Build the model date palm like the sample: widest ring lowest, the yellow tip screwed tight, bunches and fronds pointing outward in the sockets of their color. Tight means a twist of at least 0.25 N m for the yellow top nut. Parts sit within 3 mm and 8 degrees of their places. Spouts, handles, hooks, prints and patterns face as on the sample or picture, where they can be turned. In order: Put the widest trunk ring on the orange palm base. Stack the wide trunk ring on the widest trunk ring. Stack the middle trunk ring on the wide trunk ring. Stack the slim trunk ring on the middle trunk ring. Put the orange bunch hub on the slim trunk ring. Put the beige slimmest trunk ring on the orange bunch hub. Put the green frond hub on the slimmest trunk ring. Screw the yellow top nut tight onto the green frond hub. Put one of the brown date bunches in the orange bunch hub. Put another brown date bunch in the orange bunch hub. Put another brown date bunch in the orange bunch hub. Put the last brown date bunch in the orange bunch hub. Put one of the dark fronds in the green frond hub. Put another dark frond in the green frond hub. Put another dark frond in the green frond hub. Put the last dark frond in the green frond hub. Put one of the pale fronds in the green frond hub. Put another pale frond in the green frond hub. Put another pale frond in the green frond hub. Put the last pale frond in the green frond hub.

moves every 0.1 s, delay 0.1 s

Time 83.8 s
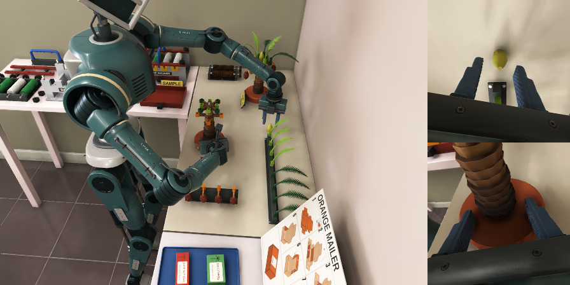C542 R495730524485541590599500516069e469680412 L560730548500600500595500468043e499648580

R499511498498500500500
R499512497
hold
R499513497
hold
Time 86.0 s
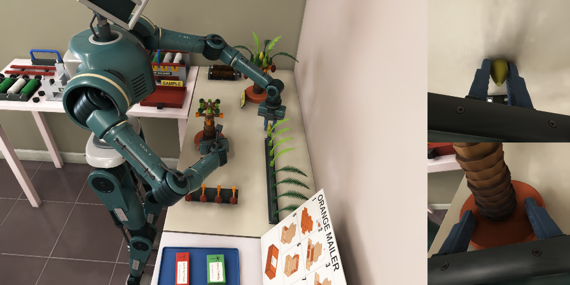C542 R495730524485540591599500516069e469681413 L561738548501600500594499466022e498654577

hold
hold
hold
L501502500
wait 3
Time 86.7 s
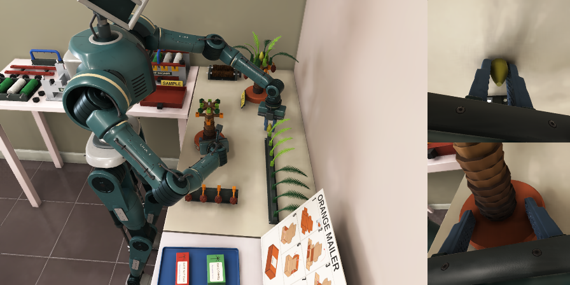C542 R495730524485540591599500516069e469681413 L561738548501600500594499466022e498654576

L501495500
L501489500e503490503
L499484499
L494480498
L486470496
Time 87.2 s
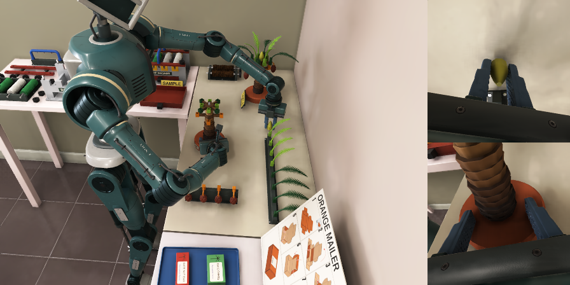C542 R495730524485540591599500516069e469681413 L560733547501600500594499466022e498649580

L478461493
L474457492e495466525
L473459492
L477468493
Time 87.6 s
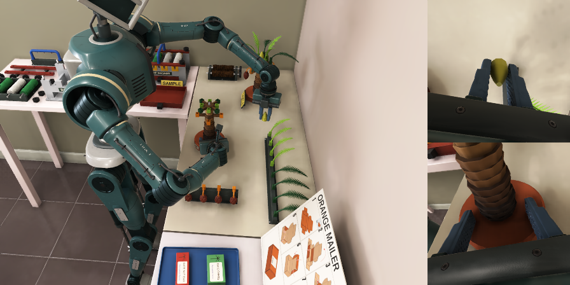C542 R495730524485540591599500516069e469681413 L550716545501600500594499466022e496635591

L483477494
L487482496
L487482496
L481475494
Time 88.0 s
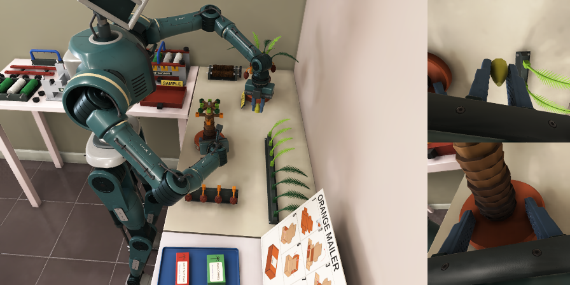C542 R495730524485540591599500516069e469681413 L542706542501600500594499466022e494630595

L473468491e492479510
L465464488500499500500e491477510
L460465487e490478510
L458470487500499501500e491480508
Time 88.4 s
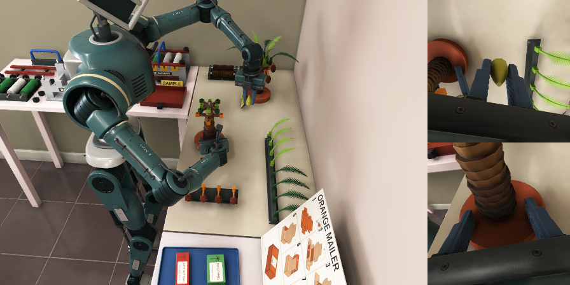C542 R495730524485540591599500516069e469681413 L529692538501600500594499467022e490620600

L458476487
L465484489
L474492491
L480496493
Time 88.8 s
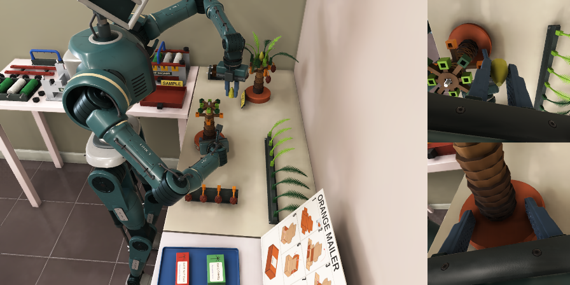C542 R494730524485540591599500516069e469681413 L512683533501600501594500467022e487615602

L480497493
L472498491
L465499489e499491497
L470503490
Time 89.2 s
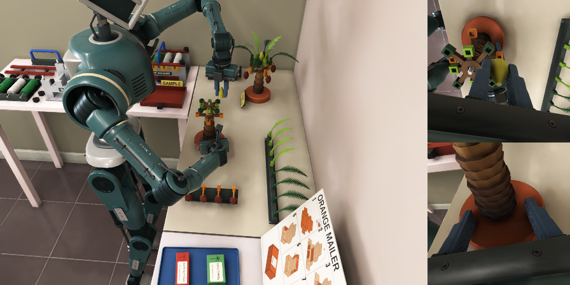C542 R495730524485540591599500516069e469681413 L501681529500600501594500467022e487613601

L481507493
L492506497
hold
L501501500499499500500
